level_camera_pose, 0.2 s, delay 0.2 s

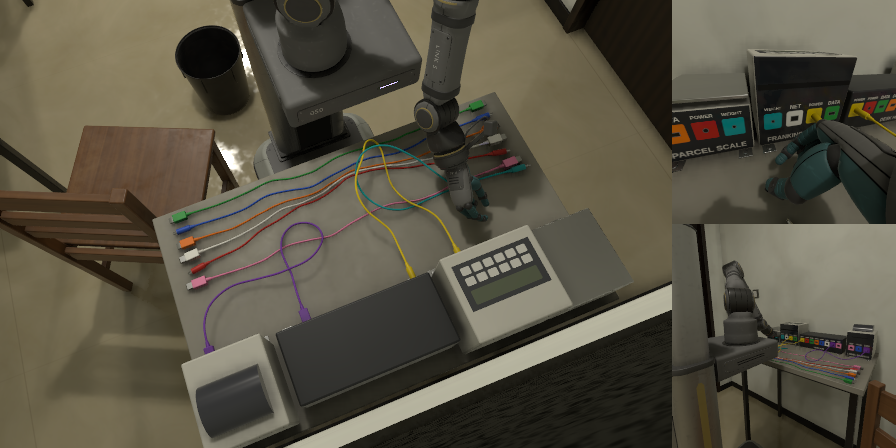R 241 935 372, 64 74 -19, -28 0 -96, 9, tips 11 24 104, 14 55 105, 6 36 58. Base. Camera 974, -5 94 35, 100 5 0
R560734343564574481472500404009t500500500i500500500m500500500 B500500500

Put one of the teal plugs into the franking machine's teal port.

R557732344564574481472500404008t502500501i499499500m500500504
